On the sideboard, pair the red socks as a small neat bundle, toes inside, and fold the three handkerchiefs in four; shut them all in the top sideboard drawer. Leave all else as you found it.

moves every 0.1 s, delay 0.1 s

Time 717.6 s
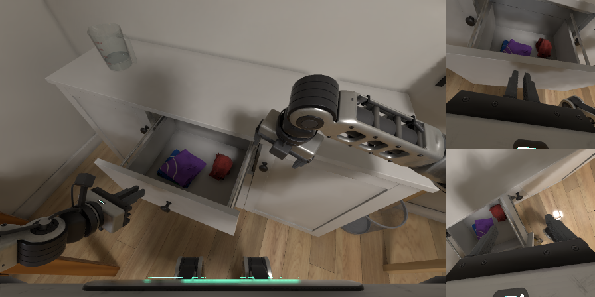C554 R537596314504596527584511447099e602562281 L443624301535564568589500454012e373544240 E500554

R531490491501483492500 L507515498501499500500
R529491492501485492500 L506514498501499499500
R518494495500491495500 L504508499
L501502500
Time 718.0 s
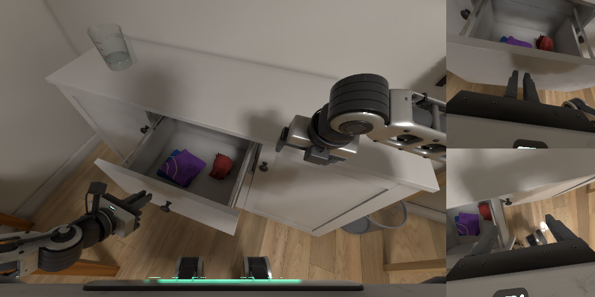C554 R550592310508595530595501469099e613553273 L446630300534563570590500456012e375551241 E500554

L500500500
R500501500500500500500
R500500500
hold
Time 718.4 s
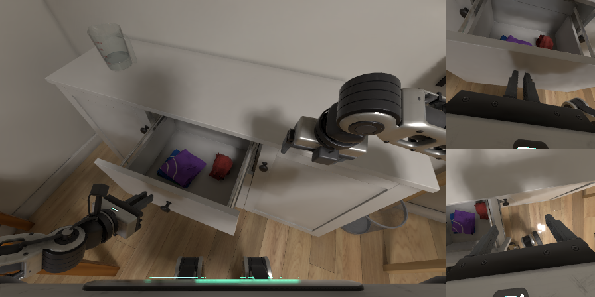C554 R552591309509595529596500471099e614552272 L447630300534563570590500456012e375552241 E500554

hold
hold
R499500501
hold
hold
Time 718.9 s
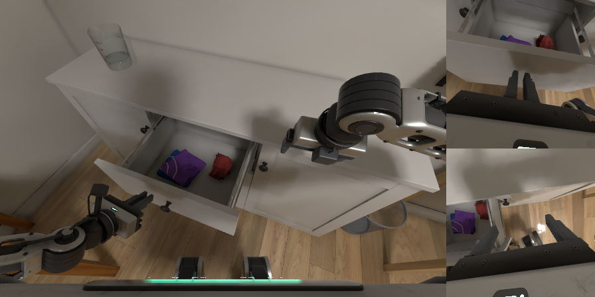C554 R551591309509595529596500471099e614552272 L447630300534563570590500456012e375552241 E500554

hold
L499484500498500501509
L499468500496501502518
L500461499496503502500
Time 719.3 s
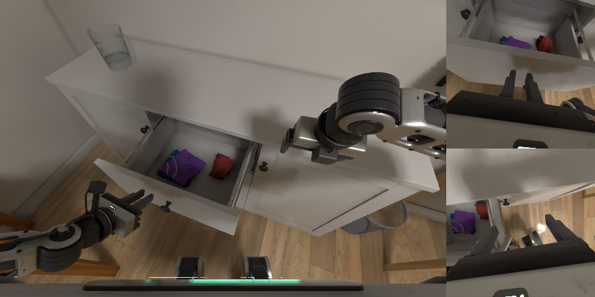C554 R551591309509595529596500471099e614553273 L447626300533564569590500456030e375550241 E500554

L502463501496503502510
L510475510496503502500
L519488519496503503510
L523494524495503503500
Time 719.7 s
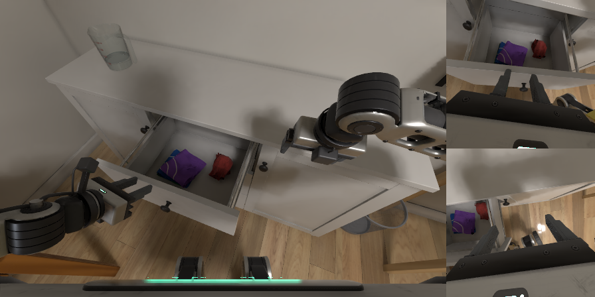C554 R551591309509595529596500471099e614553273 L449613303534570563588500452050e372540241 E500554

L523494524495503503510
L523494523495504502500
L523495523495504503510
L524495524495504503500
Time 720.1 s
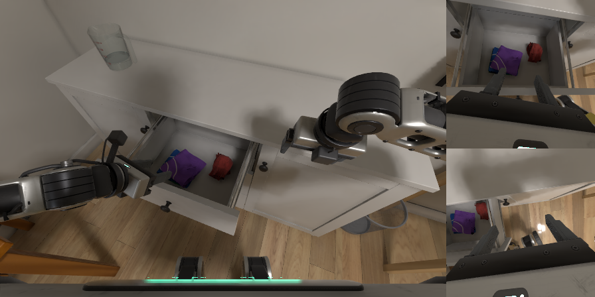C554 R551591309509595529596500471099e614553273 L459610313534575556585500448070e376550251 E500554

L524496523495503503507e518513535
L523504521496503502500
L523513519497504502507
L523518518498504501500
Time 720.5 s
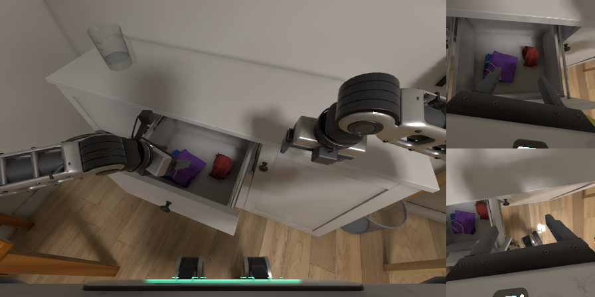C554 R551591309509595529596500471099e614553273 L470611322534580549582500443084e384557265 E500554

L523519518498503501506
L523519517498503502500
L523518517498504502507
L523518518498504501500
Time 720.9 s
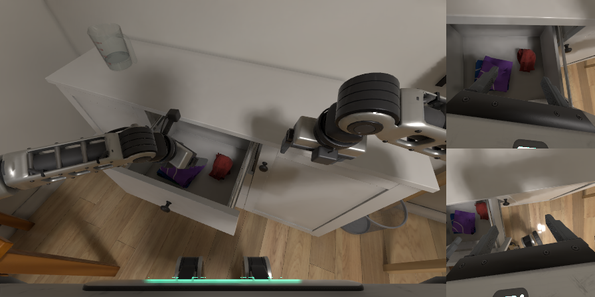C554 R551591309509595529596500471099e614553273 L480619330534583545579501439097e395564275 E500554

L523518518498504501507
L523518518498504502500
L521519517498503502500
L516521513
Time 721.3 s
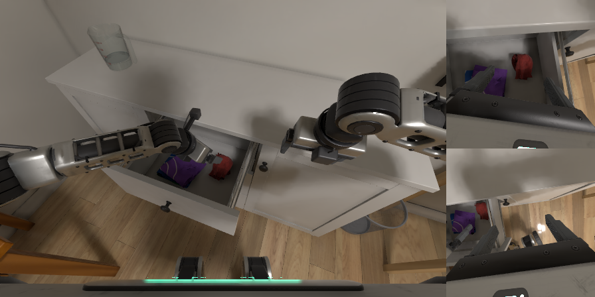C554 R551591309509595529596500471099e614553273 L490627338535585540575500434104e406568283 E500554

L511523509500501500500
L508525507e514507504
L507525507500500500500
L507524507
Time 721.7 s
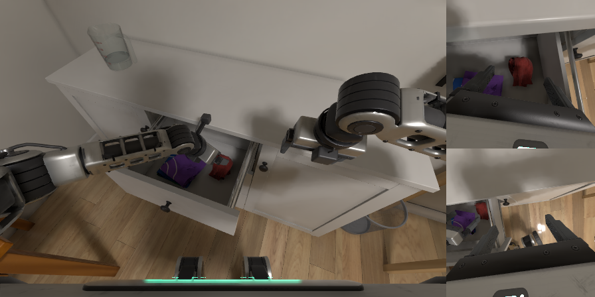C554 R551591309509595529596500471099e614552273 L495637342535585539574500433104e414571286 E500554

L508524506
L508524507
L507522507
L504514504
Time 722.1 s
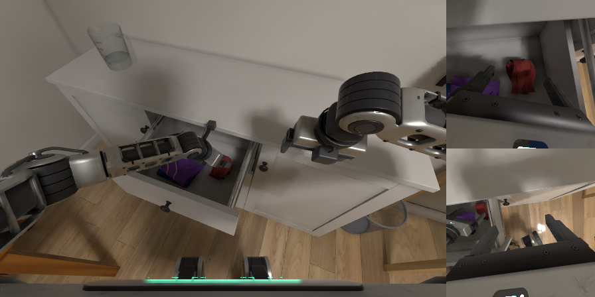C554 R551591309509595529596500471099e614552273 L498647345535585539575500433104e422575286 E500554

hold
L500500500
hold
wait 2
L502504503
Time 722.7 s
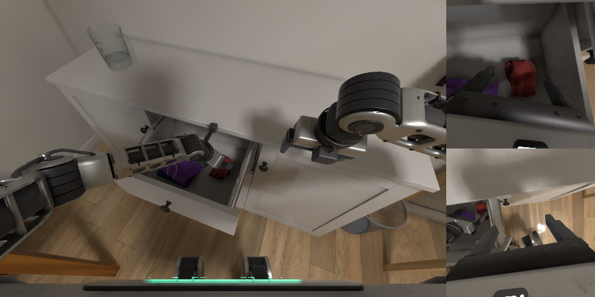C554 R551591309509595529596500471099e614552273 L499650345535585539575500433104e424576286 E500554

L504509505
L505511505
L504511505
L504511506
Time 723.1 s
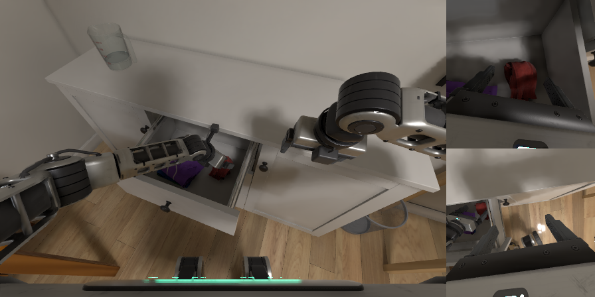C554 R551591309509595529596500471099e614552273 L500653347535585539575500433104e428577286 E500554

L504511506
L505511505
L505511505
L505511505
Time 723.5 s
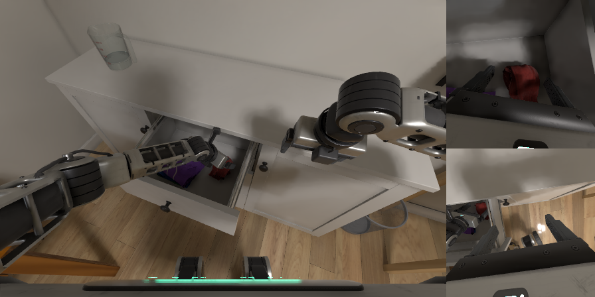C554 R551591309509595529596500471099e614552273 L502658350535585539575500433104e433578287 E500554

L504510505
L502507503
hold
hold
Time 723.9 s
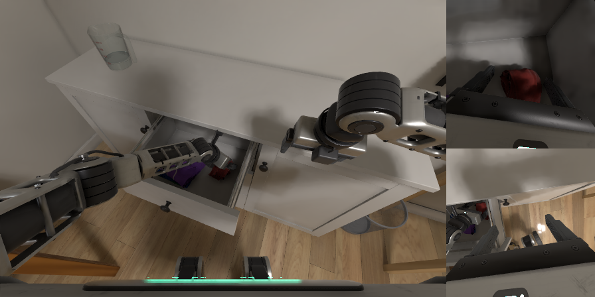C554 R551591309509595529596500471099e614552273 L504662352535585539575500433104e439579287 E500554

hold
hold
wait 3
L501500499500500500487
L501500499500500500474
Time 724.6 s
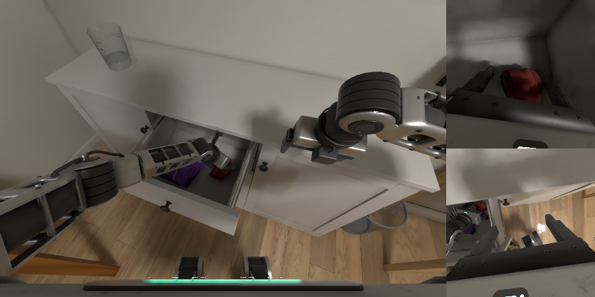C554 R551591309509595529596500471099e614552273 L504662351535585539575500433102e439579287 E500554

L501500498
L502500499500500500493
L501500499
L500500499500500500495
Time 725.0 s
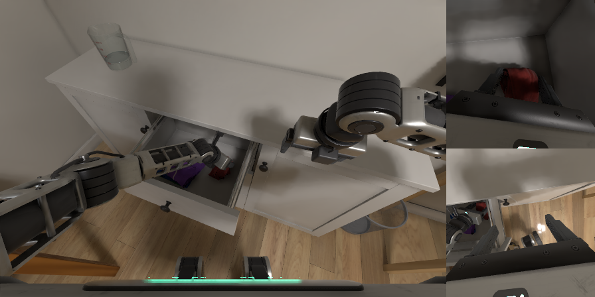C554 R551591309509595529596500471099e614552273 L504662351535585539575500433071e439579287 E500554

L500501499
L500501499500500500493
hold
L500500499500500500494
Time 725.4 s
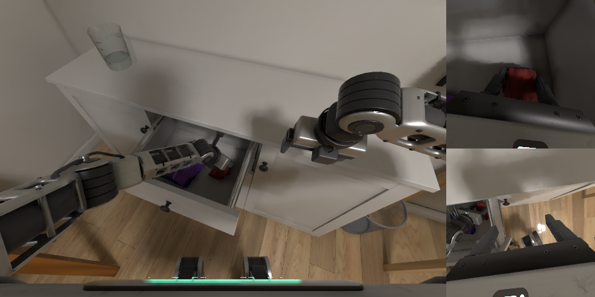C554 R551591309509595529596500471099e614552273 L504662350535585539575500433059e439579287 E500554

L500501499
L500501499500500500494
L500500499
L500500499
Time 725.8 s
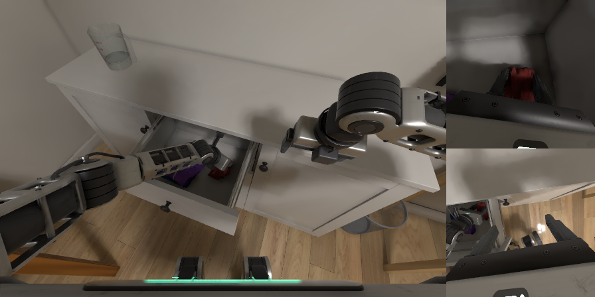C554 R551591309509595529596500471099e614552273 L504662350535585539575500433047e439580287 E500554

hold
hold
hold
L500500500500500500512
hold
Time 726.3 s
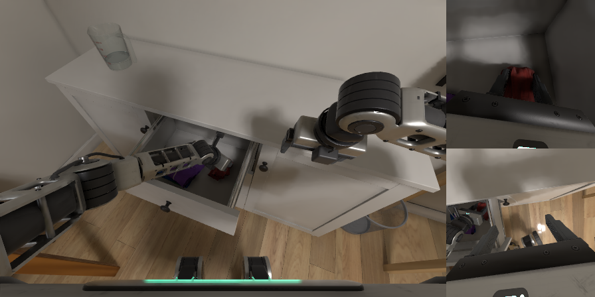C554 R551591309509595529596500471099e614552273 L504662350535585539575500433049e438580286 E500554

hold
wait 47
L499500500500500500510
L499500501
hold
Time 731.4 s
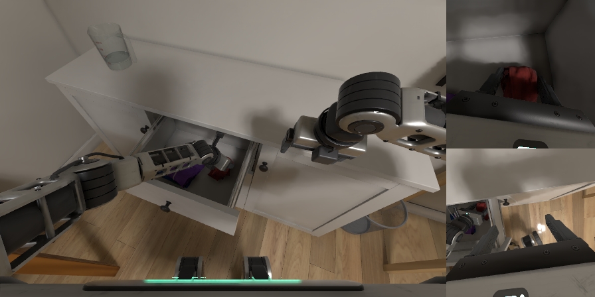C554 R551591309509595529596500471099e614552273 L504662350535585539575500433069e438580286 E500554

hold
L500500500500500500511
hold
hold
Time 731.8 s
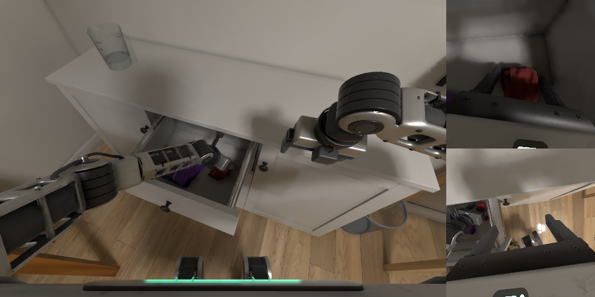C554 R551591309509595529596500471099e614552273 L504662350535585539575500433080e438580287 E500554

L499500501
L499500501500500500511
hold
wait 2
L500500500500500500511
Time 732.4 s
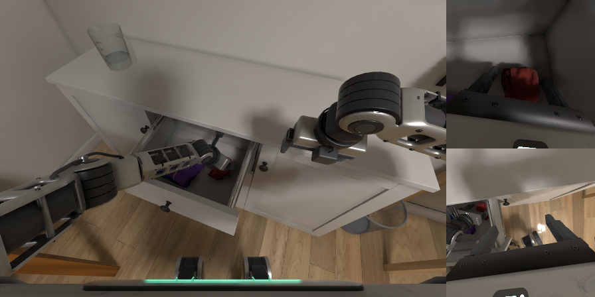C554 R551591309509595529596500471099e614552273 L504662350535585539575500433091e438580287 E500554

L500500501
hold
hold
L498495498
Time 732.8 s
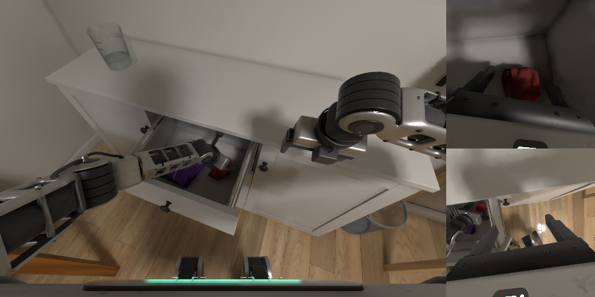C554 R551591309509595529596500471099e614552273 L504662351535585539575500433102e439579287 E500554

L495488495
L492483494e479493501
L493481493
L493482493
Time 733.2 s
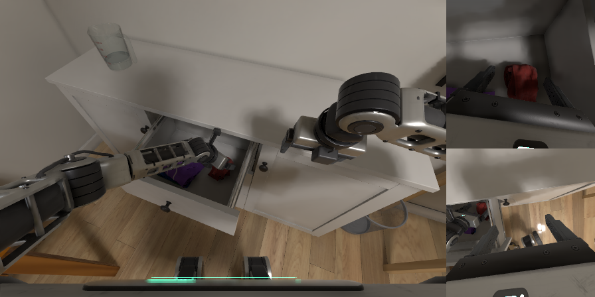C554 R551591309509595529596500471099e614553273 L502657349535585539575500433102e433579287 E500554

L493482493
L494485495
hold
hold
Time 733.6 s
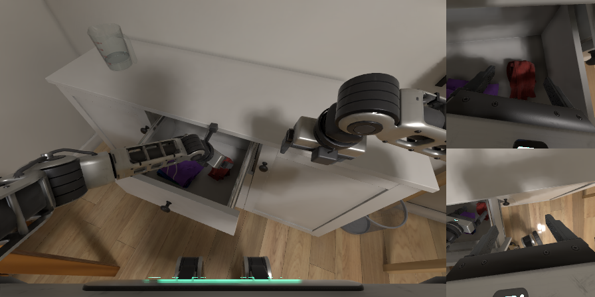C554 R551591309509595529596500471099e614553273 L499650346535585539575500433102e425576286 E500554

L501500500
hold
L498494498
L495485495
L492478493500500500495
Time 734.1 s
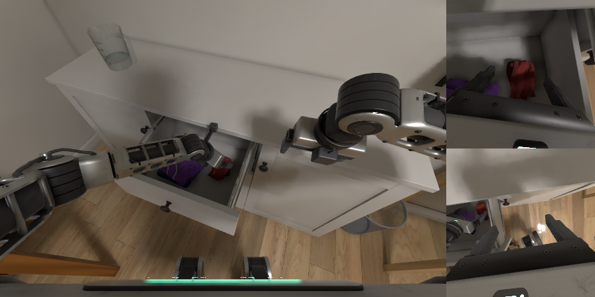C554 R551591309509595529596500471099e614553272 L499649346535585539575500433102e424576286 E500554

L492476492
L492476492500500500496
L492475492
L492475493500500500497
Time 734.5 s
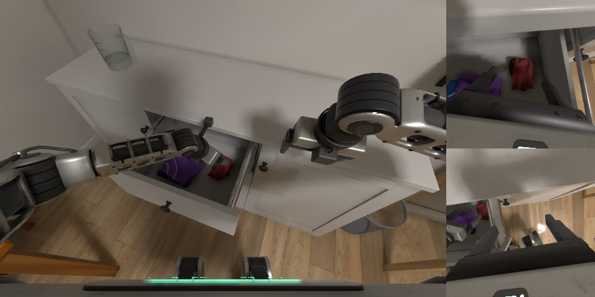C554 R551591309509595529596500471099e614553273 L495639342535585539575500433093e417573285 E500554

L492476493e484488501
L489477490500499500494
L483480486501498499500
L478481483502497498494
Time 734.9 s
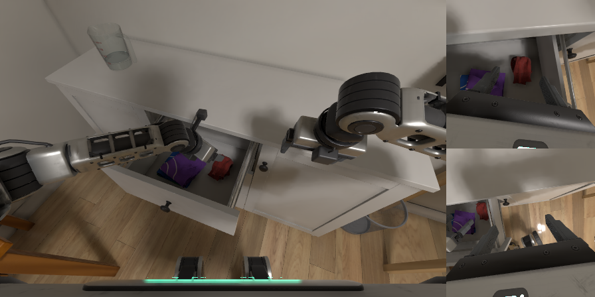C554 R551591309509595529596500471099e614552273 L491628339535585540575500434084e409568285 E500554

L477482481502496498500
L477482482502496498494
L477482483502496499500
L477482483502497499494
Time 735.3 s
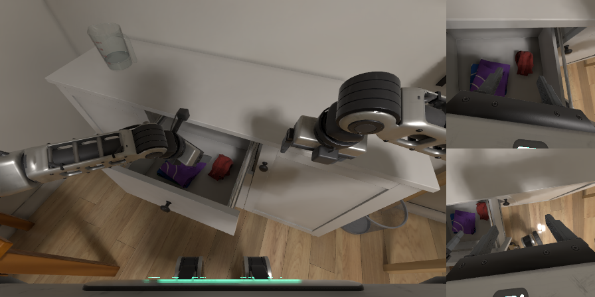C554 R551591309509595529596500471099e614552273 L482620331535583544579500438072e397565277 E500554

L478482482502497498500
L477482482502496498494
L477482482502496498500
L477487481503496498492
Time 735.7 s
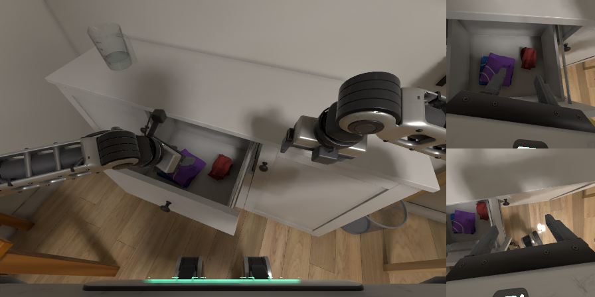C554 R551591309509595529596500471099e614552273 L472612324534580549582500442060e387559268 E500554

L478497479504497498500
L478504476504497498493
L478507476505496497500
L477507476505496497492
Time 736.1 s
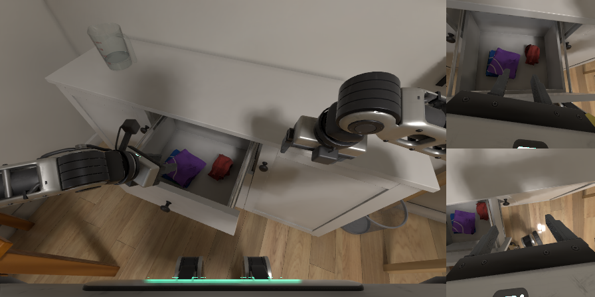C554 R551591309509595529596500471099e614552273 L462610315534577555585500447045e379552256 E500554

L477506476505497497500
L478505476504497497493
L478506476504496498500
L483511482504497498500
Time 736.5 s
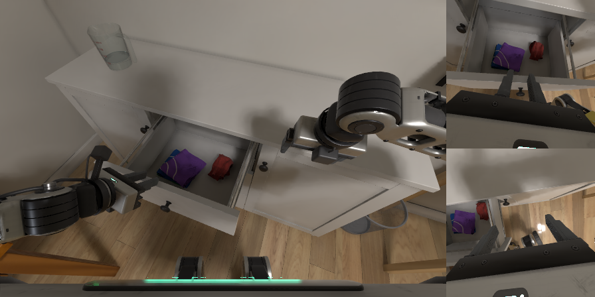C554 R551591309509595529596500471099e614552273 L452612304534571562587500451030e373544243 E500554

L492518492504498498500
L499524500503498498500
L502526503503498499500
L502526502503499499500
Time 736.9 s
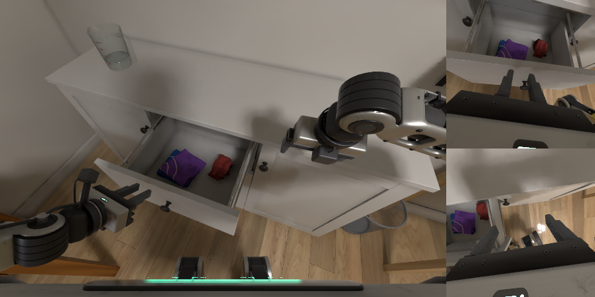C554 R551591309509595529596500471099e614552273 L448619300534566567589500455030e373544240 E500554

L502526501503499499500e507521503
L501520501502499499500
L501510501
hold
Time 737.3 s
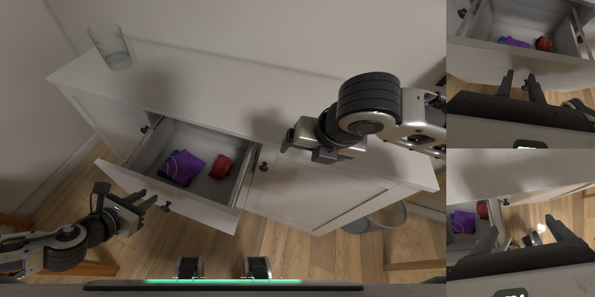C554 R551591309509595529596500471099e614552273 L448630301534563570590500456030e376553241 E500554

hold
hold
L501499504
L502500507
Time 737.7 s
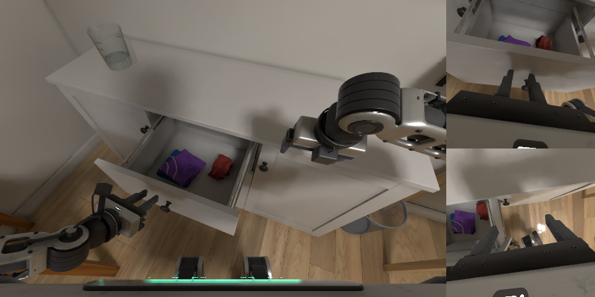C554 R551591309509595529596500471099e614552273 L449631301534563570590500456030e376553241 E500554

L503500508
L504500508
L504500509
L505500509
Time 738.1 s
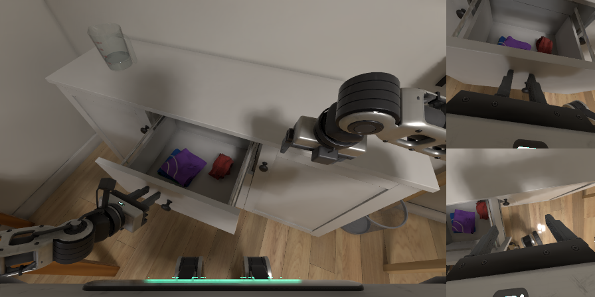C554 R551591309509595529596500471099e614553273 L450631304534563570590500457030e376555242 E500554

L505500509
L505500510501499500500
L505500511
L505500511
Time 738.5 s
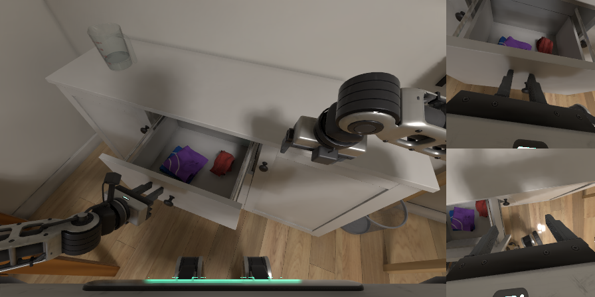C554 R551591309509595529596500471099e614553273 L451631308533563571591501458030e378557244 E500554

L505501511500500499500
L505501511
L506501514501499499500
L507501518
